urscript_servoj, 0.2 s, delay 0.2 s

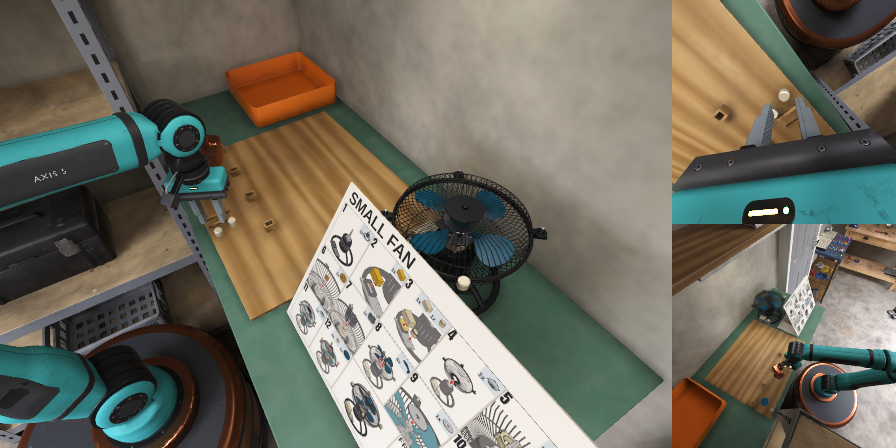R joints -15 -23 124 0 78 -46, 409 96 66, 0 0 -100, -87 48 0, 32. Base. Camera 385 -523 637, 31 59 -74, 86 -51 -5
servoj([-0.2697, -0.3932, 2.1670, -0.0029, 1.3663, -0.7942])
rq_move(182)
set_base([0.000, 0.000, 0.0000])

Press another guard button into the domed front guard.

servoj([-0.2658, -0.3905, 2.1972, -0.0029, 1.3336, -0.7978])
set_base([0.000, 0.000, -0.0001])
